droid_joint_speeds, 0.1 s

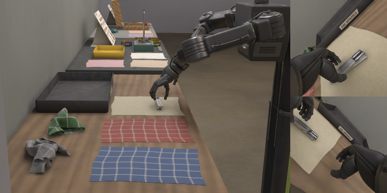R joints 68 73 -103 132 20 -59 83, 413 -251 67, 1 0 -100, 100 0 1, 34, tips 13 16 104, 18 62 106, 3 63 105, -10 63 103, -23 65 92. L joints 75 10 -108 98 33 -77 103, 476 -55 45, 1 0 -100, -100 2 -1, 37, tips 13 -15 105, 17 -64 105, 3 -64 105, -10 -64 102, -23 -66 92. Torso joints 808. Base. Camera 617 1782 570, -4 -96 -27, -100 3 1

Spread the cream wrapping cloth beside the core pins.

[-0.14, -0.28, -0.02, 0.01, -0.25, -0.22, 0.27, 0.59, 0.000, 0.000, 0.000, 0.000, 0.000, 0.000, 0.000, 0.000, 0.000, 0.000, 0.000, 0.000, 0.000, 0.000, 0.000, 0.28, 0.21, -0.40, 0.50, -0.01, 0.02, 0.42, 0.61, 0.001, -0.023, -0.001, 0.000, 0.017, 0.004, 0.000, 0.009, 0.000, 0.000, 0.000, 0.000, 0.000, 0.010, 0.000, 0.002, 0.000, 0.000, 0.00]
